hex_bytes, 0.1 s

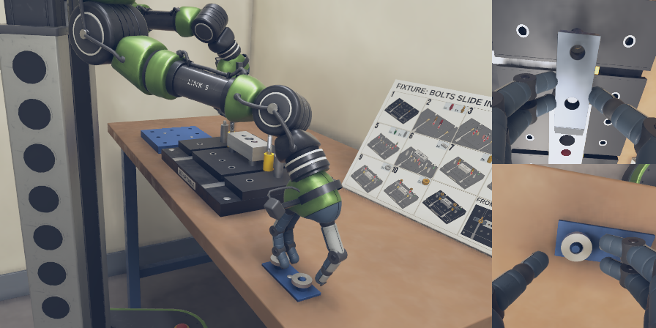R 109 365 588, 0 100 0, -67 0 74, 46, tips 0 -32 145, 12 31 147, -12 31 147. L -27 262 1188, -1 100 -1, 88 1 47, 26, tips 0 21 145, 12 -22 146, -12 -22 146. Base. Camera 413, 2 33 94, 100 -5 0

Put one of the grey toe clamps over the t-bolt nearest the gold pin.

800800800800800800A318008008008008008008008008007FE804823800800800E90800800800800800800800800800800800800
